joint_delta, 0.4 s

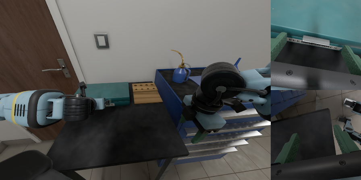R joints 143 28 -102 108 -72 83 -39, 456 -90 105, 0 0 -100, -90 -44 0, 68. L joints 114 71 -90 141 31 -93 95, 489 347 74, 72 34 -61, 43 -90 0, 110. Torso joints 360. Base. Head 20 36. Camera 213 30 417, 76 28 -58, 34 -94 0

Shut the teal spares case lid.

R500500500500500500500541 L572529585490722479425500 B500500500
